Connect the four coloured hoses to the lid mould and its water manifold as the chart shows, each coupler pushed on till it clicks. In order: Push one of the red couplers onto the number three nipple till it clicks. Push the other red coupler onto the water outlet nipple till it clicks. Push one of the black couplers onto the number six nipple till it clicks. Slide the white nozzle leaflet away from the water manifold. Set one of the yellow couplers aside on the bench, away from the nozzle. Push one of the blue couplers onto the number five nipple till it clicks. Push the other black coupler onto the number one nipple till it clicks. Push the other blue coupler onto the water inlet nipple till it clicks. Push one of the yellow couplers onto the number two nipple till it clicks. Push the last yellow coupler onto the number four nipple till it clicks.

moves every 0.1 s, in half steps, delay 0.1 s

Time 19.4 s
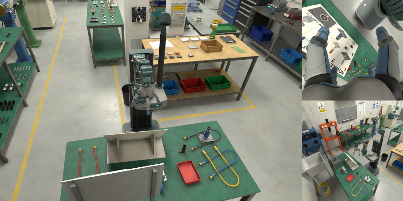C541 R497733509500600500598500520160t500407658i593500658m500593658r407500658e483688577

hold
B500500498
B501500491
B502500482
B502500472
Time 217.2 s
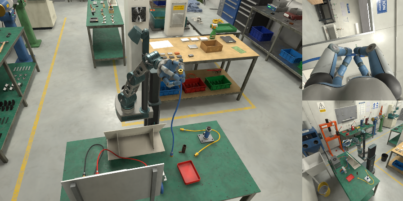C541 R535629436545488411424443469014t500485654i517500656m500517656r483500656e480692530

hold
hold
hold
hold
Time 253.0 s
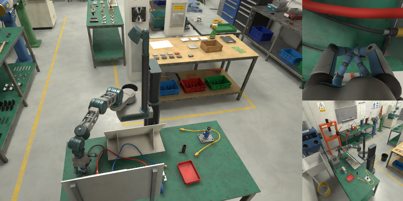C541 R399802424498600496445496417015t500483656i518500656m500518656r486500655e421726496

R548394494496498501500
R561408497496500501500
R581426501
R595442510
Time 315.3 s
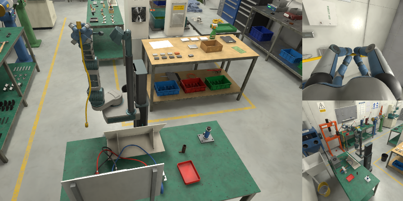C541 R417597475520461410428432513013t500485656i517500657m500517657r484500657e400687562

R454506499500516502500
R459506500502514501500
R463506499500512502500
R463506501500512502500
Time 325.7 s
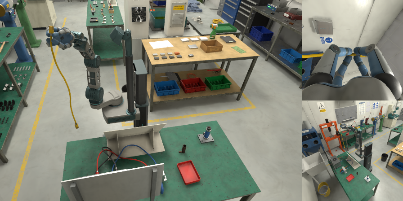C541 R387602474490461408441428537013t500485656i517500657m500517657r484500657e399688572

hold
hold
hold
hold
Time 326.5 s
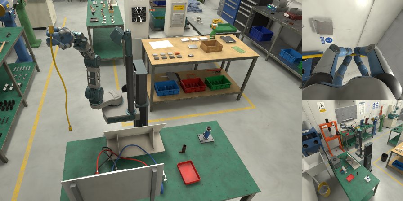C541 R387602474490461408441428537013t500485656i517500657m500517657r484500657e399688572

hold
hold
hold
hold
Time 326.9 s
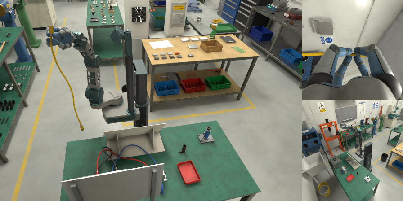C541 R387602474490461408441428537013t500485656i517500657m500517657r484500657e399688572

hold
hold
hold
hold
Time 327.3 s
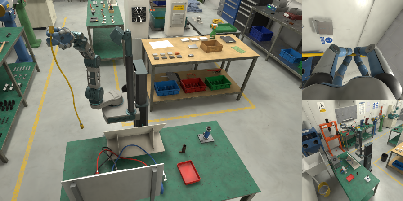C541 R387602474490461408441428537013t500485656i517500657m500517657r484500657e399688572

hold
hold
hold
hold
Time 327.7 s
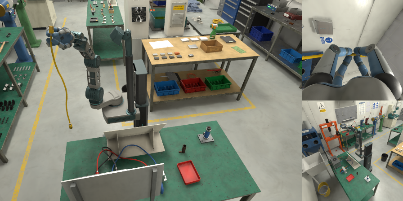C541 R387602474490461408441428537013t500485656i517500657m500517657r484500657e399688572

hold
hold
hold
hold
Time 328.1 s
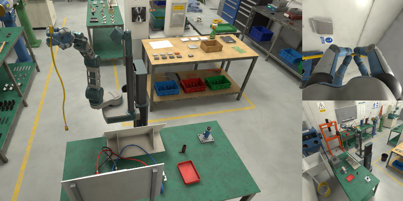C541 R387602474490461408441428537013t500485656i517500657m500517657r484500657e399688572

hold
hold
hold
hold
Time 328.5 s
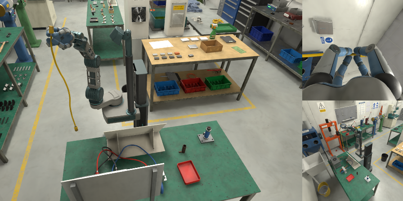C541 R387602474490461408441428537013t500485656i517500657m500517657r484500657e399688572

hold
hold
hold
hold
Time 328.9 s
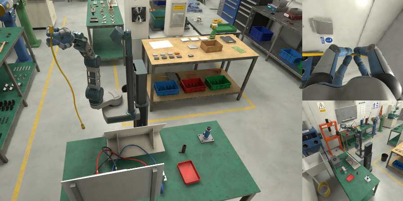C541 R387602474490461408441428537013t500485656i517500657m500517657r484500657e399688572

hold
hold
hold
hold
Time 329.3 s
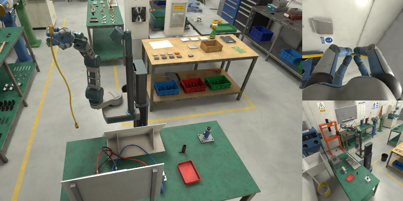C541 R387602474490461408441428537013t500485656i517500657m500517657r484500657e399688572

hold
hold
hold
hold
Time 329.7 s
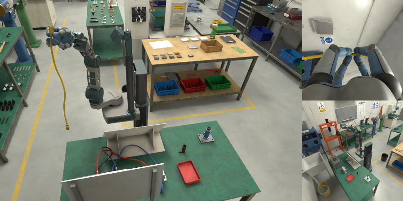C541 R387602474490461408441428537013t500485656i517500657m500517657r484500657e399688572

hold
hold
hold
hold
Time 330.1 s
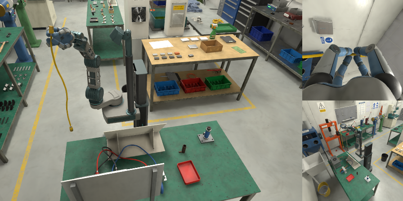C541 R387602474490461408441428537013t500485656i517500657m500517657r484500657e399688572

hold
hold
hold
hold
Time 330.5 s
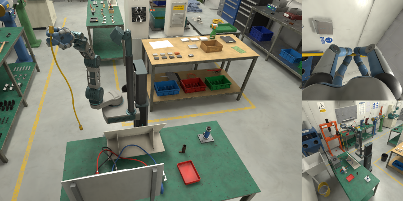C541 R387602474490461408441428537013t500485656i517500657m500517657r484500657e399688572

R500500500
R501506494502500500500
R500516484504500501500
R500532467509500502500
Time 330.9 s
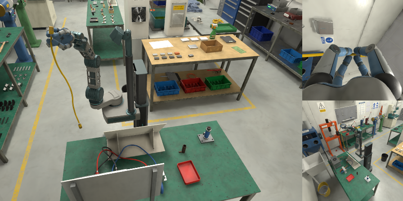C541 R387603473490462408441428536013t500485656i517500657m500517657r484500657e399688572

R499546455513500503500
R502560440517500504500
R501570430521500503500
R502576423523500503500
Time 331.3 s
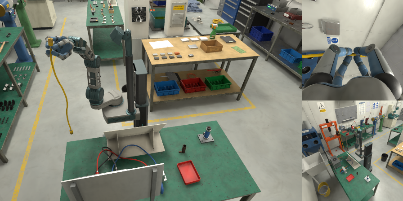C541 R387614462491471405442423528013t500485656i517500657m500517657r484500657e400688570

R502578423524500505500
R502578423524500505500
R502576423523500503500
R502578423523498503500
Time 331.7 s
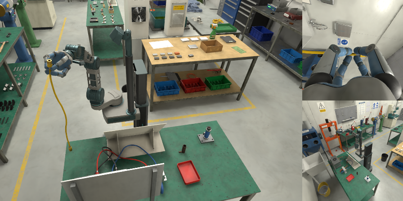C541 R387631445492488401444418514013t500485656i517500657m500517657r484500657e400687564

R502578425522498505500
R500576426522498505500
R502576423524498505500
R502578425523498503500
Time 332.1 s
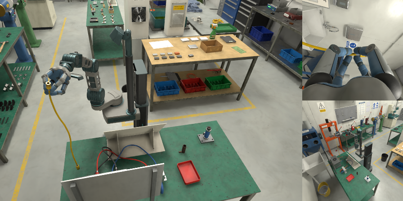C541 R387648429493505400447415500013t500485656i517500657m500517657r484500657e399687554

R500580434523496503500
R500584451526494504500
R498588467528492504500
R500596490532490503500
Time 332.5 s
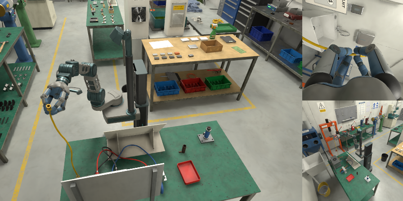C541 R388667416496523403449416482013t500485656i517500657m500517657r484500657e398688542

R498602507533488502500
R498604517535486500500
R497606521537486499500
R497608521537484499500
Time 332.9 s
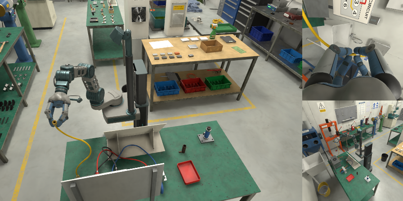C541 R387689418504546411452423458013t500485656i517500657m500517657r484500657e394689540

R501610520537484499500
R506608515537486501500
R513608509537488501500
R521608503538490505500
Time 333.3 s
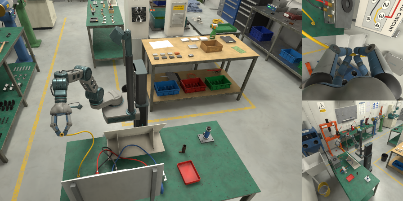C541 R388713422512567427458437435013t500485656i517500657m500517657r485500657e390691536

R524608498539494507500
R530606495539496509500
R534606494539496509500
R533606492540496511500
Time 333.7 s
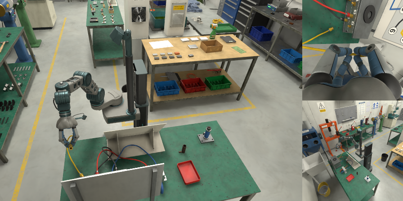C541 R394736422512586450464456417013t500485656i517500657m500517657r485500657e391695525

R533604492538496511500
R538596495535500508500
R546582501532504507500
R559560506528510506500
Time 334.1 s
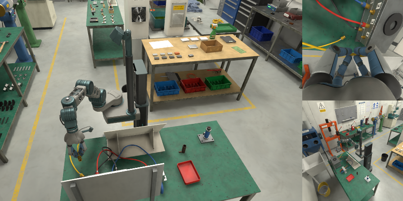C541 R401758421507597475468478408013t500485656i517500657m500517657r485500657e397702510

R570542510521514503500
R580526516517520502500
R583516519513524503500
R580516516509522502500
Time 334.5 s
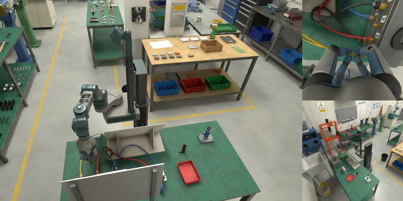C541 R416767424503599490457492410013t500485656i517500657m500517657r485500657e407705503

R566524511507518502500
R544532504506514501500
R530538497504508501500
R515534492
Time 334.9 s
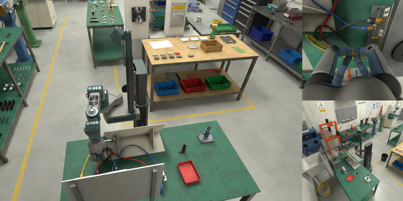C541 R429773426501600495446496416013t500485656i517500657m500517657r485500657e416706501

R508526492
R503516495
R500506498
R500500498
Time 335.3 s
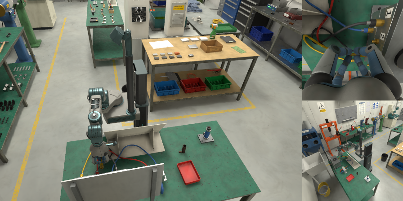C541 R430778424501600495446496416013t500485656i517500657m500517657r485500657e418708499

hold
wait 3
R504506501
R510512500498500499500
R518522500
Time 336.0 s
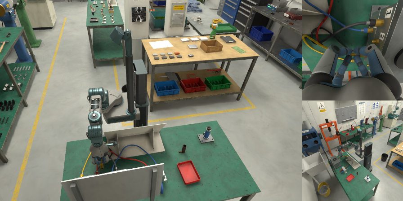C541 R430778424501600495446496416013t500485656i517500657m500517657r485500657e418708499

R523528501
R526530498498500500500
R524530496
R515522492498500499500
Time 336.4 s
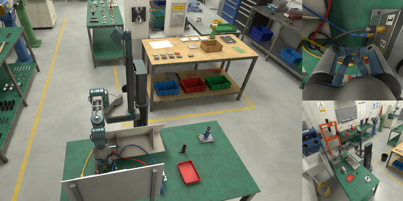C541 R435784424501600494446495416013t500485656i517500657m500517657r485500657e420709498

R507516488
R503508487
R503502487
R503500489
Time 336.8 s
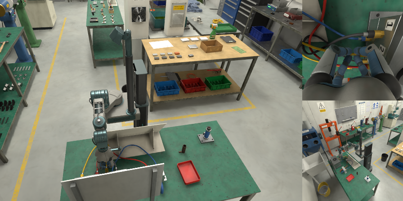C541 R437788422502600493446495416013t500485656i517500657m500517657r485500657e421711496

R501500494
hold
R501498498
hold
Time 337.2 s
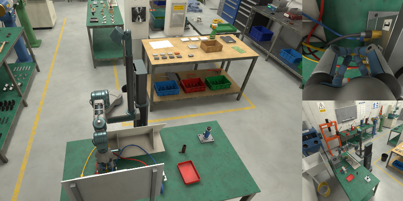C541 R437788420502600493446495416013t500485656i517500657m500517657r485500657e422713495

hold
hold
R501498496t500513493i478500487m500477487r522500487
R502498491i477500487
R503498487
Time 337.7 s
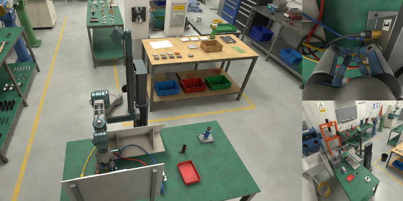C541 R438788420502600493446495416013t500485656i517500657m500517657r485500657e422713495

R504500485
R504500483
R505498480
R505498478
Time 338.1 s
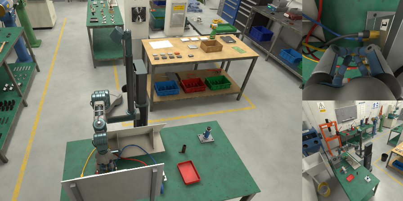C541 R438788419502600494446496416012t500485656i517500657m500517657r485500657e423714493

R506498476t500514493
R507500478
R506498474m500477487
R507498469
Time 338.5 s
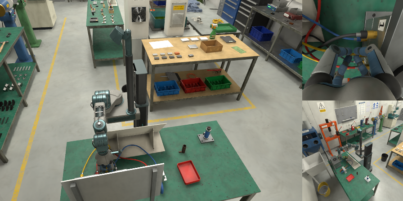C541 R438788417502600495446496416012t500485656i517500657m500516657r485500657e424716491

R501502496500500500500
R500500498496500499500t500513493
hold
Ri478500487
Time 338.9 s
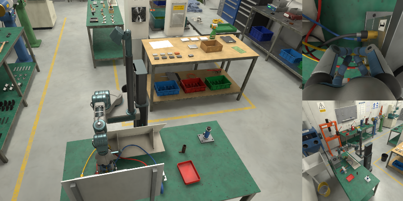C541 R438788418502600494446496416012t500485656i517500657m500517657r485500657e424716492

R502502493
hold
R503500495m500478487r521500487
R501498498496500501500i479500488r521500488
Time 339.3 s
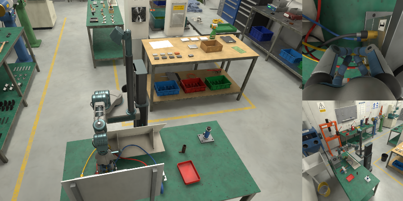C541 R438788418502600494446496416012t500485656i517500657m500517657r485500657e424715492

R500498502m500479488r520500488
R501498504
R499498504
Rt500512494
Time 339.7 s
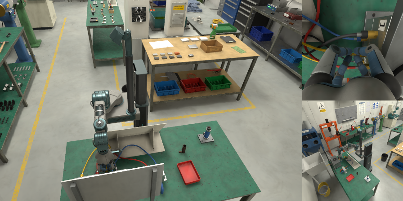C541 R438788418501600492446494416012t500486656i517500657m500517657r485500657e423714493

R499500504
hold
hold
R500498502500500500500
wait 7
Rt500511494i480500489m500479489r519500489
Rt500505497i488500493m500487493r511500493
Rt500494500i501500498m500501498r497500498
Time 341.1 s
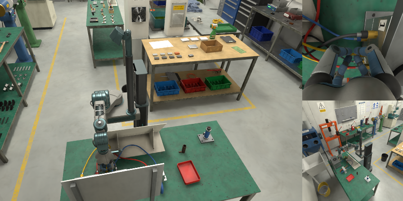C541 R438788418501600492446494416013t500486656i517500657m500517657r485500657e423714493

Rt500488501i510500500m500510500r489500500
Rt500487502i511500501m500511500r487500501
R500498500t500488502i511500502m500511501r488500502
Rt500496501i504500501m500505501r495500501
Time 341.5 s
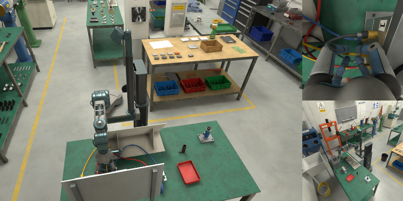C541 R438788418501600492446494416033t500474657i526500657m500526657r475500657e423714494

Rm500501500
R499500502t500502500m500499500r501500500
R498498507
R497494513502500500500m500499500
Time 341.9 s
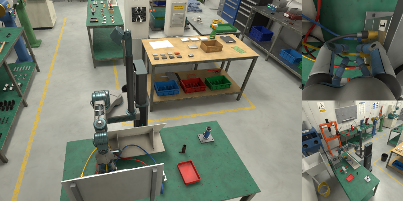C541 R438788418501600492446494416037t500472658i528500658m500528657r472500657e423714494

R495484520
R491474523
R483462525
R471454524500502500500
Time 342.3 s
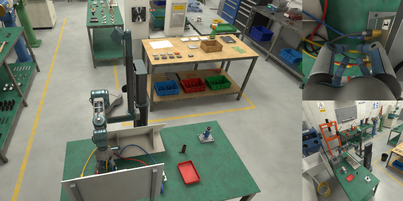C541 R437784422502600493446495416036t500473658i528500658m500528657r472500657e422710497

R451452518
R433458510500502500500
R410472503502504500500
R396488496
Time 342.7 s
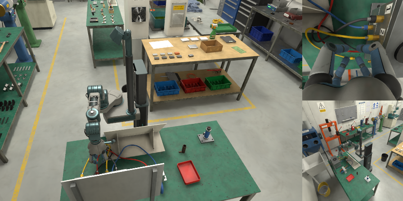C541 R425775426501600492445494417036t500473658i528500658m500528657r472500657e416706502

R394506495500504500500
R402522495500504502500
R417538496500504502500
R433554496
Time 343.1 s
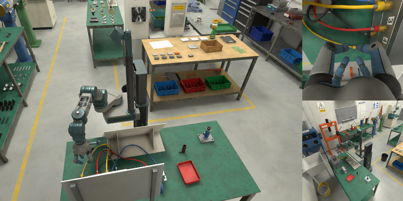C541 R404777425501600493442495419036t500473658i528500658m500528657r472500657e406707501

R448568498500504500500
R463572499
R475568500
R482554500499502502500
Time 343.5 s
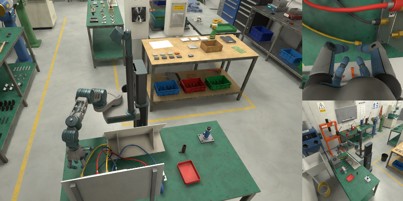C541 R393791424501600494441495420036t500473658i528500658m500528657r472500657e400711499

R488538501
R492522500
hold
R498502500
